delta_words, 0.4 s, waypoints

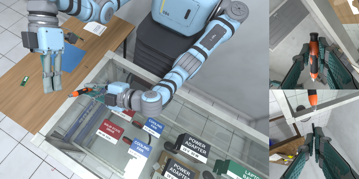R -196 391 182, -1 68 -73, 78 -45 -43, 2. L -117 497 221, -86 39 34, 2 68 -73, 17. Camera 1600, 7 91 41, 100 -8 0

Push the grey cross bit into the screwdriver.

R right 10 down 21 near 18 tipnear 1 ccw 1 tipleft 1 close 2 L right 0 tipaway 0 close 17
